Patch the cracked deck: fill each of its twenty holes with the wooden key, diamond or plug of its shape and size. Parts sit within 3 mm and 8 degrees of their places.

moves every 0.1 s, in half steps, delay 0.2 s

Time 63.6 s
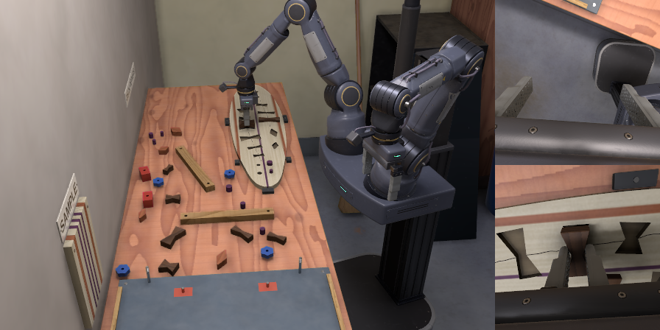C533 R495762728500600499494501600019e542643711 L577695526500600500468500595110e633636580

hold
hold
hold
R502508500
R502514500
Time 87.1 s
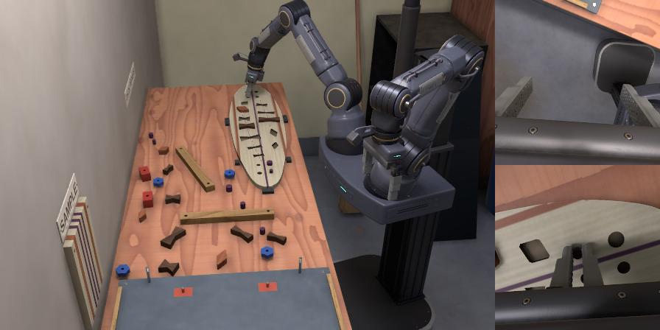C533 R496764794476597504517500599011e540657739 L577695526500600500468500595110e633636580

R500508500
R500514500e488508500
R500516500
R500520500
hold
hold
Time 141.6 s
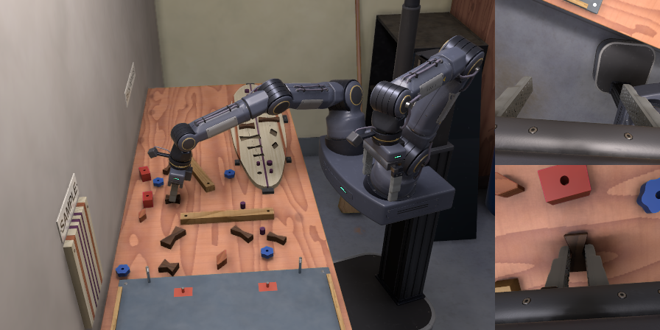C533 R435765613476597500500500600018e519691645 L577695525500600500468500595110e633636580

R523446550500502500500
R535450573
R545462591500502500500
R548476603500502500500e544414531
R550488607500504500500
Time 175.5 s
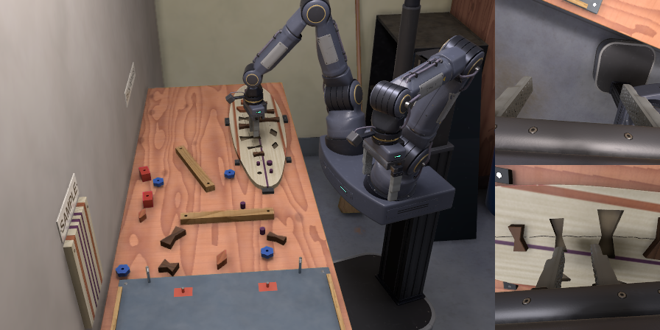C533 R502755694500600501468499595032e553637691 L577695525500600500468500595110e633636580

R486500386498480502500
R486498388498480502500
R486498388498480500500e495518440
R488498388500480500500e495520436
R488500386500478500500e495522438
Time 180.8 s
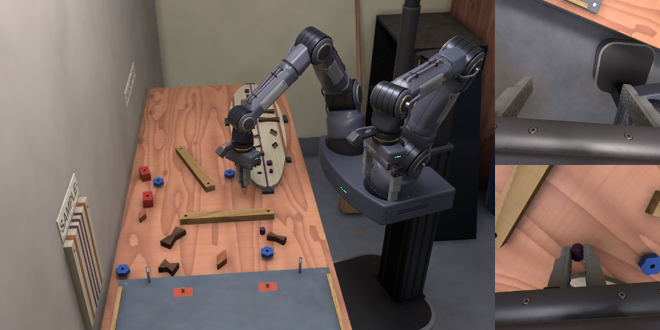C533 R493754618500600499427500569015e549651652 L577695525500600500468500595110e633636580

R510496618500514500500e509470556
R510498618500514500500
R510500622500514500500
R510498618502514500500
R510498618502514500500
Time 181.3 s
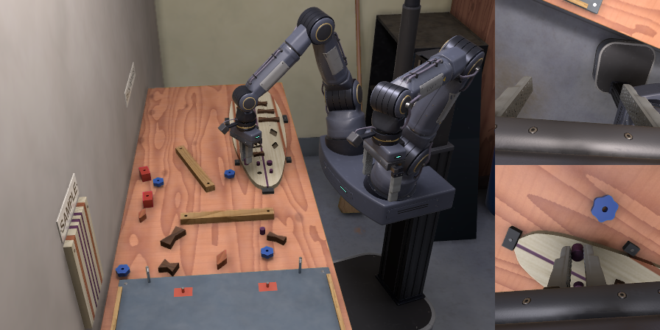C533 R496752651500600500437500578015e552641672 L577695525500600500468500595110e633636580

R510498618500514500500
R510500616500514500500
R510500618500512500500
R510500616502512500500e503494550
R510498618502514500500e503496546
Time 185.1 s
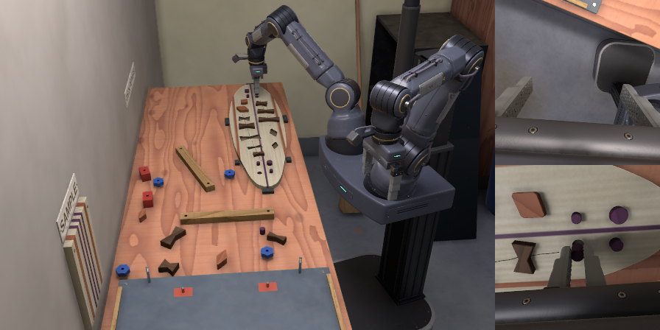C533 R506760795500600500491500600015e529661732 L577695526500600500468500595110e633636580

R502514498
R502514500
R502514500
hold
R502514500
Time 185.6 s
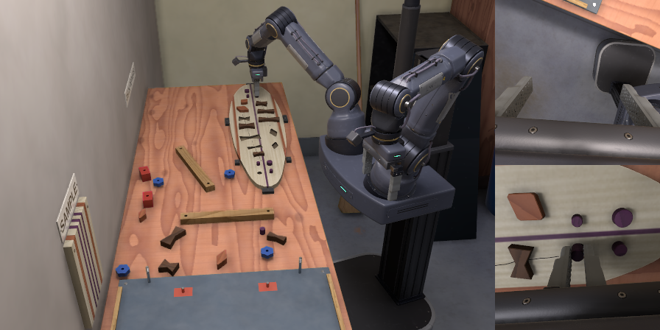C533 R506763795500600500491500600015e528663733 L577695526500600500468500595110e633636580

hold
hold
R504506502
R504498504
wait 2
R502502500
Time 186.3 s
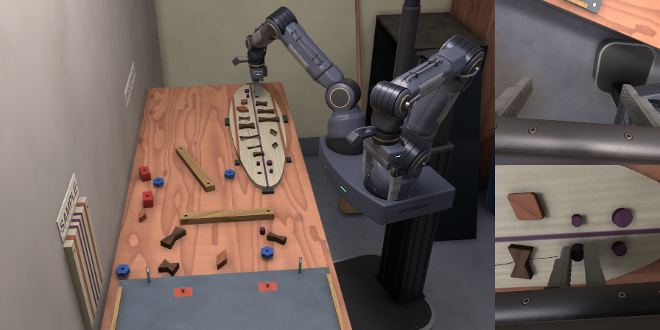C533 R506762795500600500491500600015e529663733 L577695526500600500468500595110e633636580

R502504500
R502508500
R502510500
R502506500500498500500
R502504500
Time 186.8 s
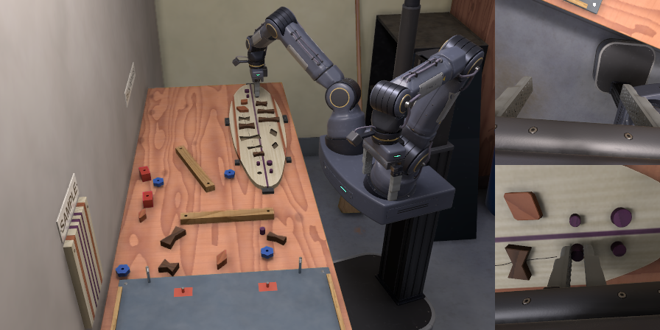C533 R506763795500600500491500600015e528663733 L577695526500600500468500595110e633636580

hold
hold
R502508500
R502514500
R502516500
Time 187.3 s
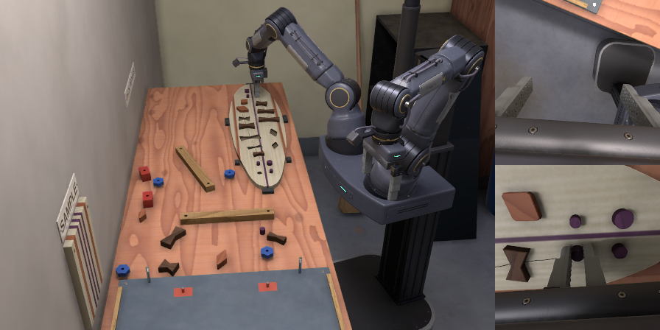C533 R506764795500600500490500600015e528664733 L577695526500600500468500595110e633636580

R502520500
R502522500
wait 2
R502510500
R502500500500500500510
R502498500500500500508
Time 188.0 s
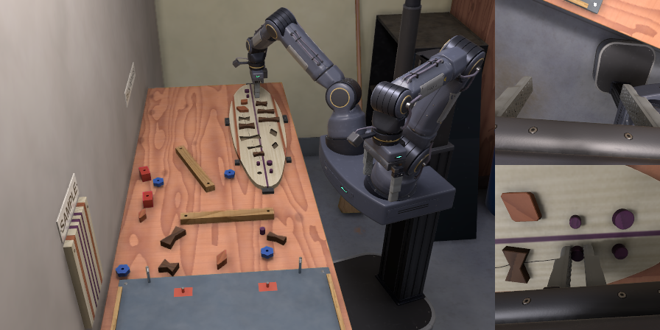C533 R506765795500600500490500600015e528664733 L577695525500600500468500595110e633636580

hold
hold
hold
hold
R502492500
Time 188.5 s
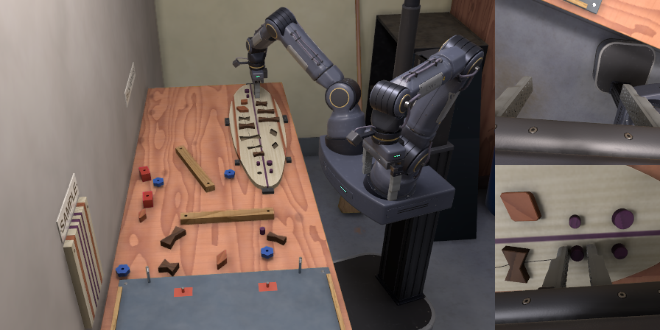C533 R506765795500600500490500600023e528663733 L577695526500600500468500595110e633636580

R502484500
R502462500
R502444498
R502438500e514476484
R502444500
R502462498
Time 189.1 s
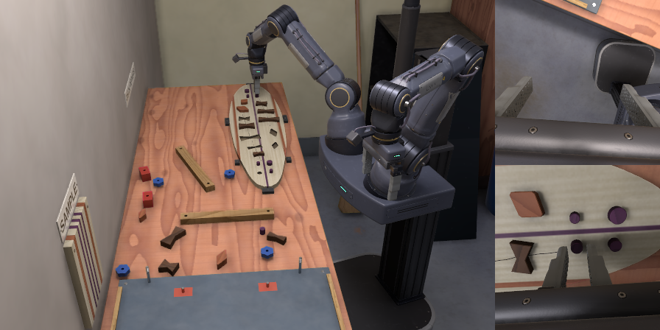C533 R506756795500600500490500600023e531659731 L577695526500600500468500595110e633636580

R502478500
hold
hold
hold
hold
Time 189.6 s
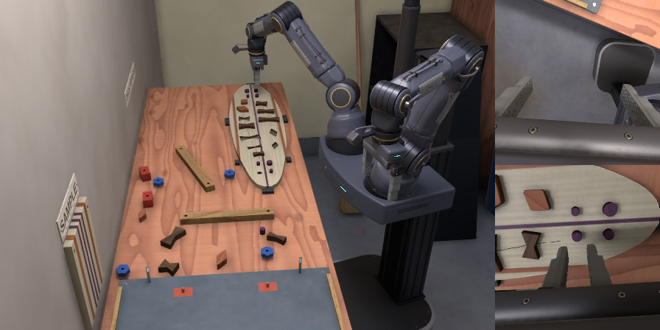C533 R506750795500600500490500600023e533657730 L577695526500600500468500595110e633636580

B501502500
B503509500
B505520500
R502496494500500500500 B508532500
B511542500
B514550500
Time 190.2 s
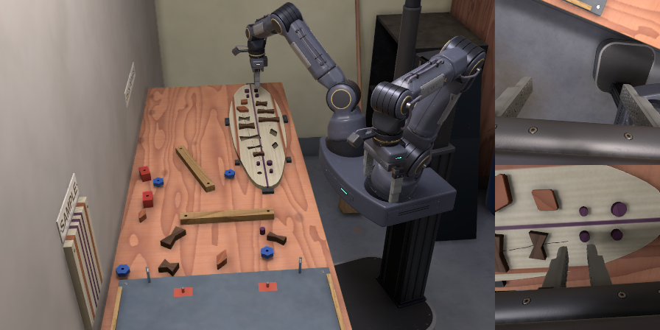C533 R507750788500600500490500600023e533657722 L577695519500600500468500595110e633636573

B515558499
B517563499
B518566500
B518567500
B518568500
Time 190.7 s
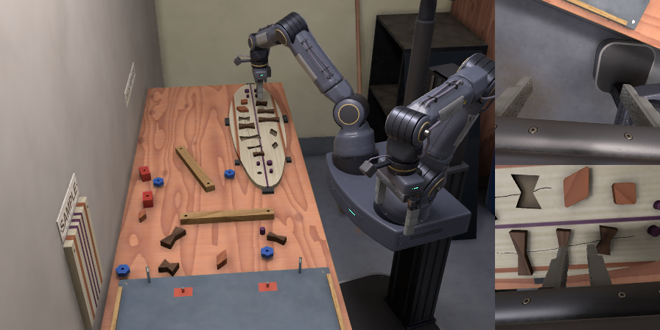C533 R509750757500600500490500600023e535657692 L579695487500600500468500595110e635636542

B518567499
B517562500
B515558499
B513549500
B511542500
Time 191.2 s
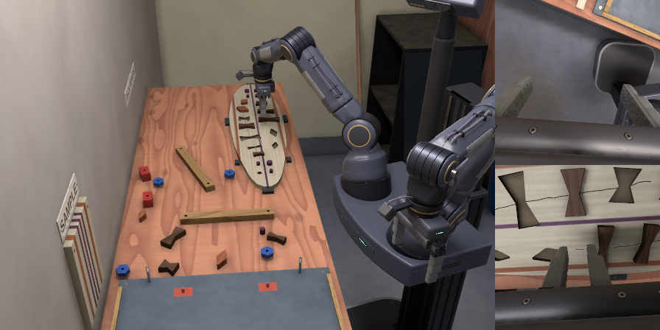C533 R511749723500600500491500600023e538657658 L581695453500600500468500595110e637636508

B509531500
B506520500
B502508500
hold
hold
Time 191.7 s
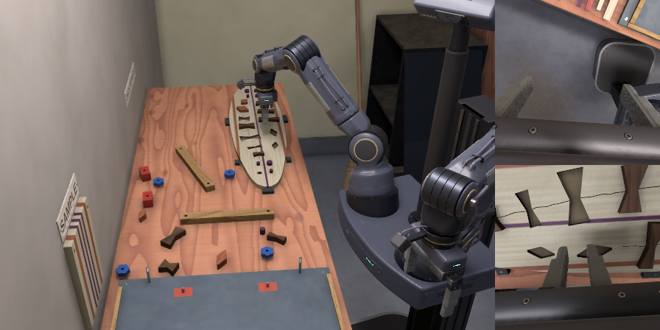C533 R512749708500600500491500600023e539657643 L582695438500600500468500595110e638636493

hold
hold
hold
hold
hold
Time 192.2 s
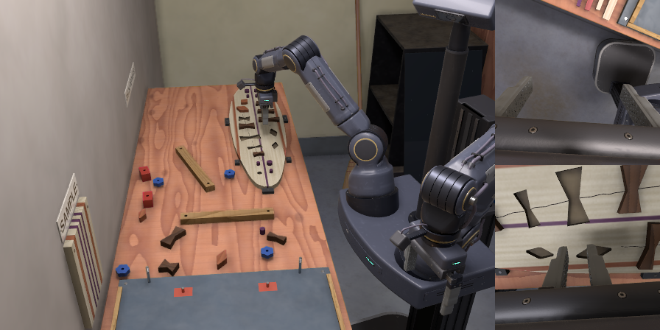C533 R513750709500600500491500600023e539657643 L582695439500600500468500595110e638636493

R502498494500500500510
R502498486500502500500
R501500464500504500500
R499500442500506500500
R497500416500508500500
R498502400500512500500
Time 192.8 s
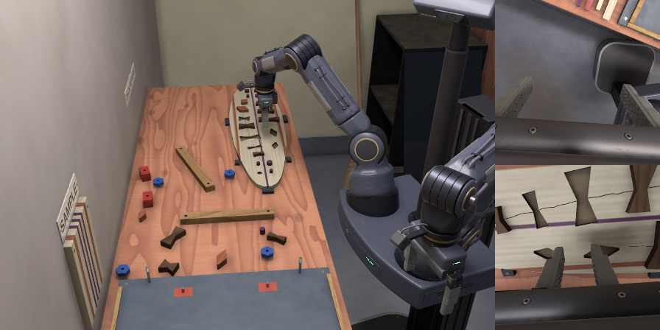C533 R512750704500600500492500600033e539655641 L582695439500600500468500595110e638636493

R498504390500512500500
R498502390500512500500e533462448
R498502388500512500500e535466451
R496502388500512500500e535472455
R496504386498512500500e533476458
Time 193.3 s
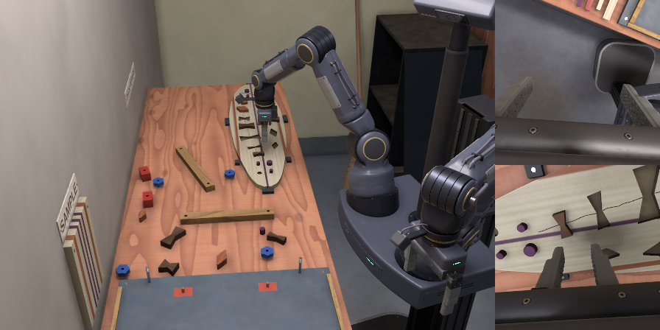C533 R511751675500600500504500600033e549643627 L582695439500600500468500595110e638636493

R496504386498512500500e529478458
R498502388500512500500e525482456
R498502386500512500500e523486452
R496502386500512500500e517490448
R496504388498512500500e513494444
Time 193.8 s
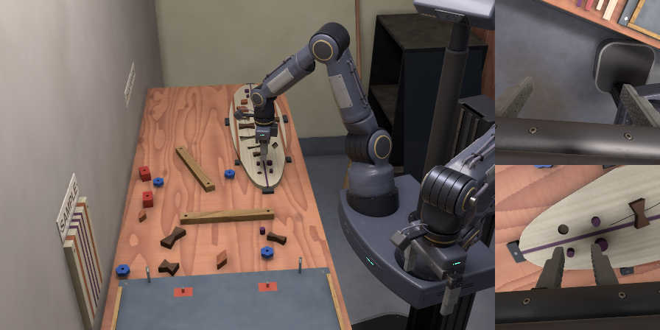C533 R510752645500600501515500599033e557638615 L582695439500600500468500595110e638636493

R496504388498512500500e509496440
R496504390498512500500
R496502388500512500500
R498504386500512500500
R498504388498512500500
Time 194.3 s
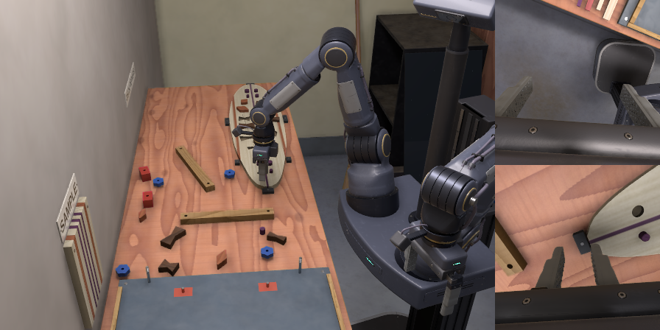C533 R509753616500600501525500597033e559637599 L582695439500600500468500595110e638636493

R498504388498512500500
R496504390498512502500
R496508390498512502500e513520424
R496510398498512500500e509522428
R497514406500510500500
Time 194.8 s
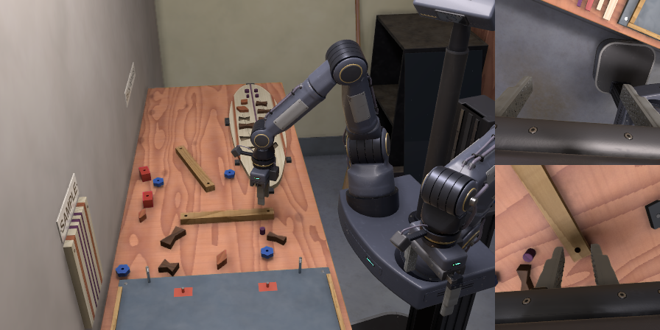C533 R508755587500600500536500593033e563640581 L582695439500600500468500595110e638636493

R497516430500508500500
R499516456
R500512478498502500500
R500506494
R500502502
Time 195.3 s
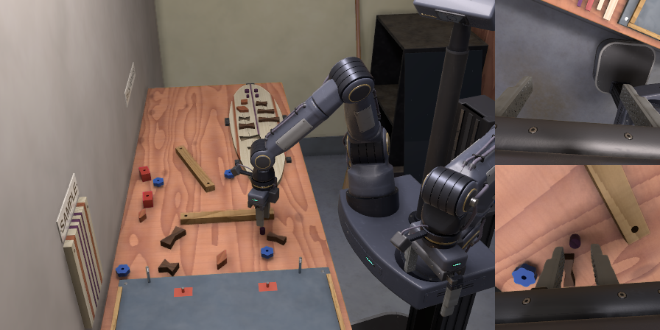C533 R507759570500600501542499591033e563645569 L582695439500600500468500595110e638636494

hold
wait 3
R502500504
R502500506
hold
hold
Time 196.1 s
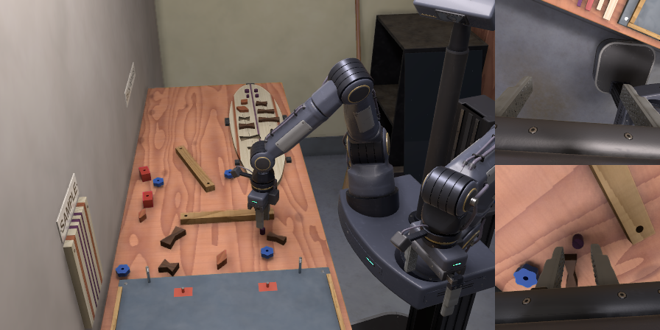C533 R507759571500600500542500591033e563645569 L582695439500600500468500595110e638636494

hold
R500506502
R500514502
R498526502
R500532502498502500500
R500530502
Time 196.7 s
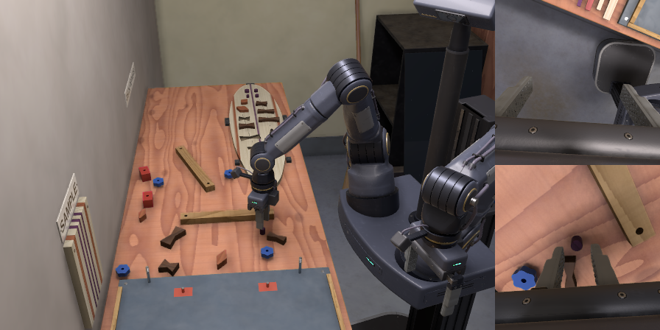C533 R507761571500600500542500591033e562646569 L582695439500600500468500595110e638636494

R502516502
R502506502
hold
hold
R500498502500500500474
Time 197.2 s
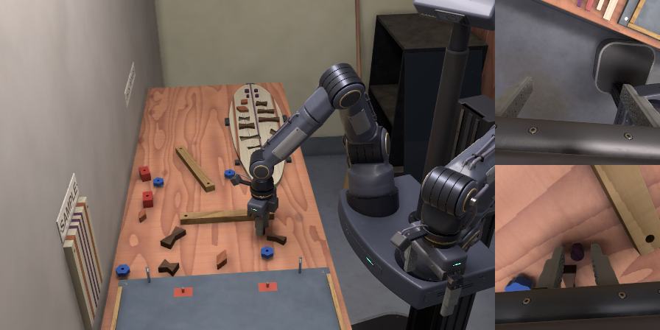C533 R507767571500600500542500591033e557648568 L582695439500600500468500595110e638636494

hold
hold
hold
hold
hold
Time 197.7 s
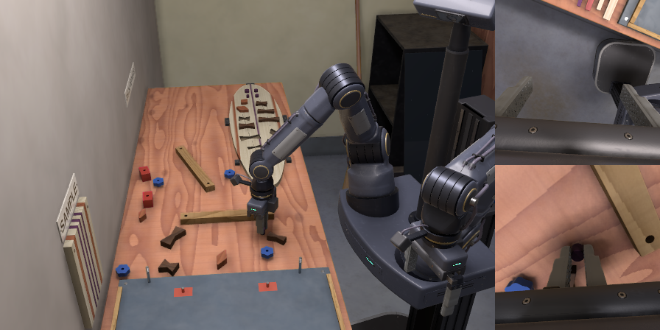C533 R507767571500600500542500591015e557648568 L582695439500600500468500595110e638636494

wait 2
R502494502
R502488502
R502472510
R502458522
R501450546
R501452568
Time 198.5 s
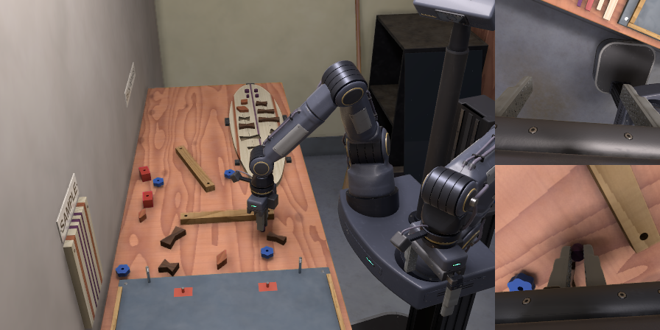C533 R507761573500600500542500591014e560646571 L582695439500600500468500595110e638636494

R501462588e509476550
R500474602e499480554
R500484612e491484558
R500492610e485488558
R500496614e481490558
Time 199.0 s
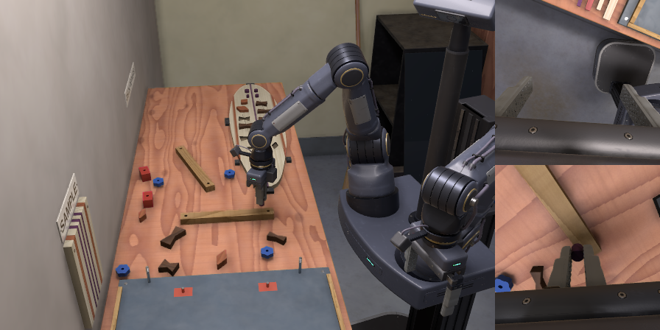C533 R507753595500600499542501591014e562640585 L582695439500600500468500595110e638636493

R502498612e479494558
R502500612e479498558
R500502610e477502556
R500504608e475504554
R500506608502498500500e471508552
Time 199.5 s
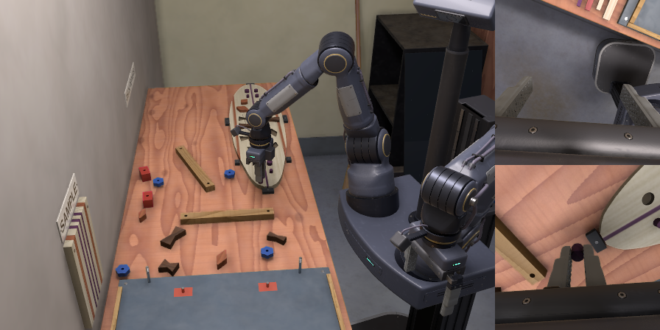C533 R506753623500600499542501591014e556638600 L582695439500600500468500595110e638636493

R501514594e469512544
R501518578e467516538
R501522554e470516526
R502522530e476514516
R502518512500500502500e484510508
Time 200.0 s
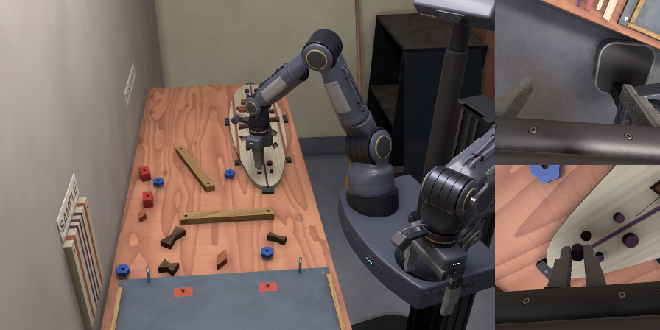C533 R506756644500600500541500591014e550641610 L582695439500600500468500595110e638636493

R502510504
R502504500
hold
hold
hold
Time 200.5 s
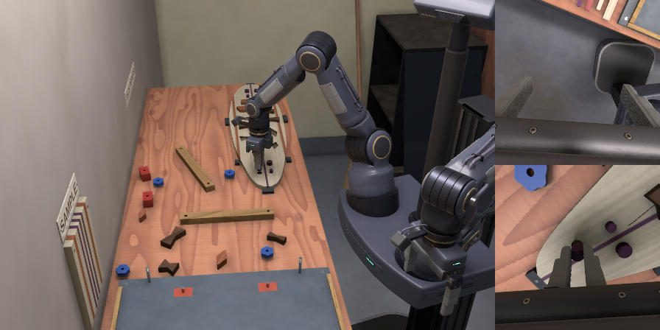C533 R506759647500600500542500591014e546643612 L582695439500600500468500595110e638636493

hold
hold
R502498498
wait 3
R502508500
R502514500500500498500
R502516502
R502512500
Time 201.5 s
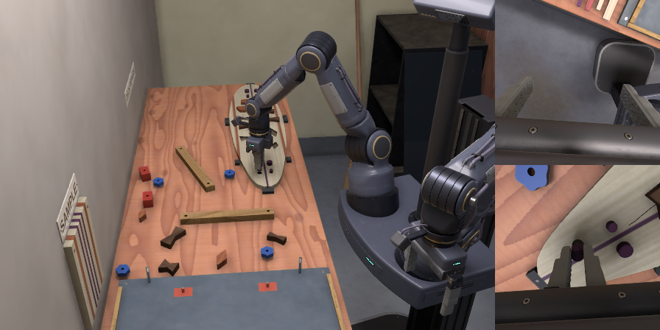C533 R506760646500600500542500591014e545644612 L582695439500600500468500595110e638636493

R502512500
R502512500
R502510500
hold
hold
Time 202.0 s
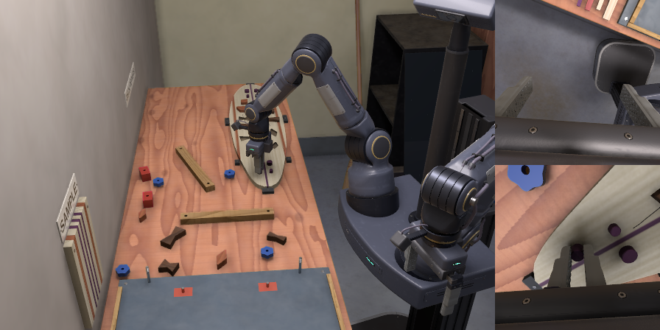C533 R506764646501600500542500591014e542645612 L582695439500600500468500595110e638636493

hold
R502508500
R502514500
R502516500
R502516500
R502518500
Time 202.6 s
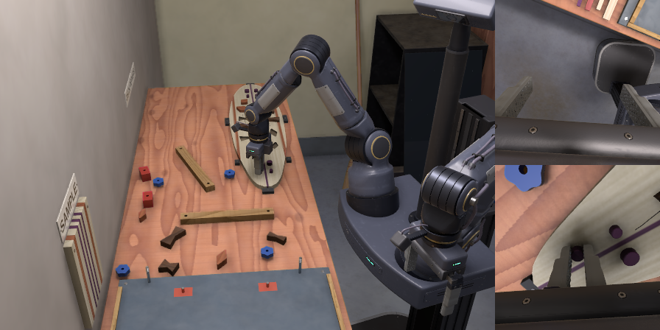C533 R506765646501600500542500591014e541646613 L583695439500600500468500595110e638636493

hold
hold
R502508500
R502500500500500500510
R502498500500500500508
hold
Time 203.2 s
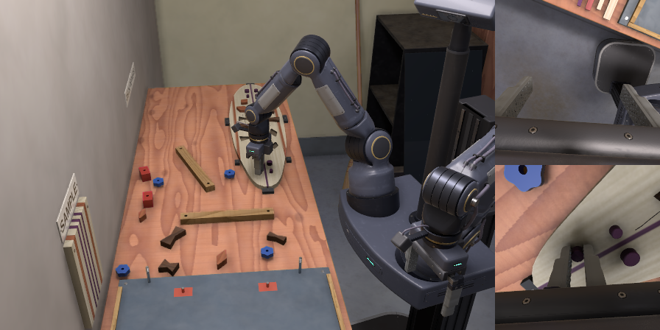C533 R506765646500600500542500591014e542646613 L583695439500600500468500595110e638636493

hold
hold
hold
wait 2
R502494500
R502488498
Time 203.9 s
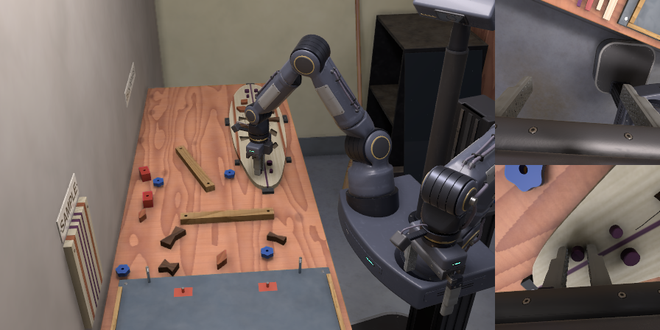C533 R506765646500600500542500591022e542645612 L582695439500600500468500595110e638636493

R502476490
R500468476500502500510
R501466450
R501468424
R501476404
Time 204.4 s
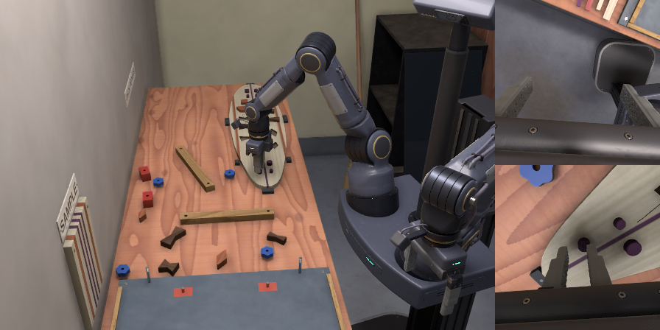C533 R506760643500600500543500591022e546643611 L582695439500600500468500595110e638636493

R504486390500502500500e533488438
R508494384e529494432
R510496386e529498434
R512498388498502500500e531500438
R514498386e533502438
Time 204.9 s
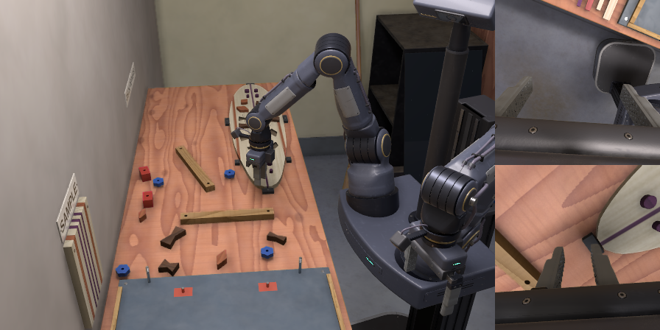C533 R507755614500600501544499590032e556639594 L582695439500600500468500595110e638636493

R518500386
R522500388500502500500
R524502388
R526502390498502502500
R526506396
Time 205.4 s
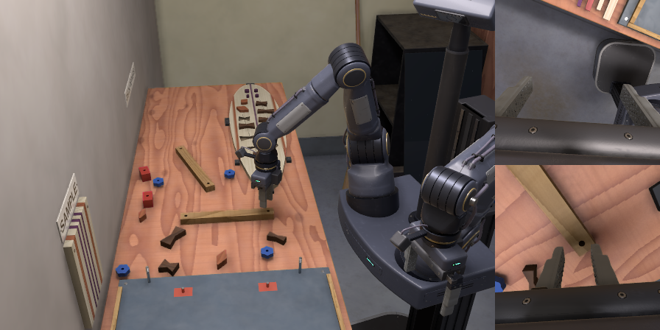C533 R511755584500600501545499589032e566641578 L582695439500600500468500595110e638636493

R525510410
R519514432e521518456
R515514456500502500500e513516466
R508512478e502510482
R504508492498500500500e496504496
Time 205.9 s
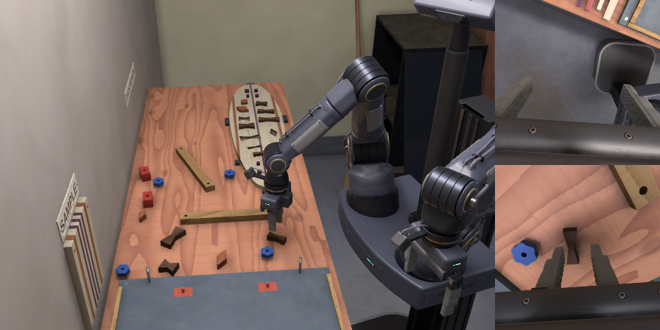C533 R517758563500600501546499589032e573645566 L582695439500600500468500595110e638636493

hold
hold
R500498504
hold
hold
hold
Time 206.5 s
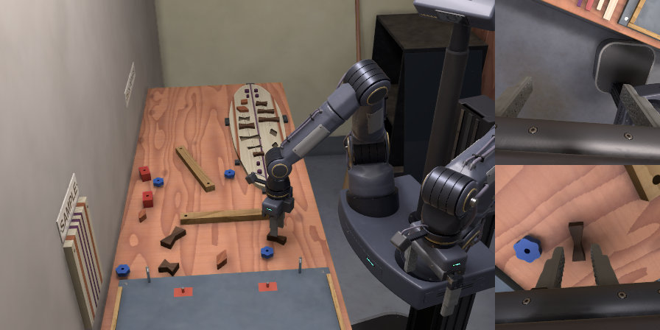C533 R517759562500600500546500589032e572645566 L582695439500600500468500595110e638636493

hold
R500500504
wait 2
R502498502
hold
R502502502
R502508502
R502518502500502500500
R502530502
